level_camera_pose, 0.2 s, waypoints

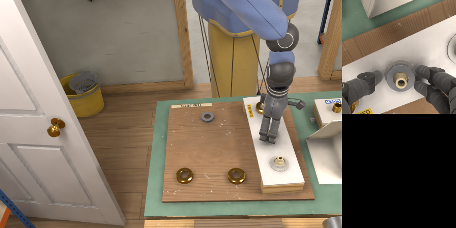R 239 903 768, -1 100 1, -46 0 -89, 55, tips 0 -39 177, 15 38 178, -15 38 178. Base. Camera 1880, -9 71 70, 99 13 0
R560726442499600501454500411055t500500500i500500500m500500500 B500500500

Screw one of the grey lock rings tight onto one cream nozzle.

R560726442499600501454500411044t500506500i500495500m500494500
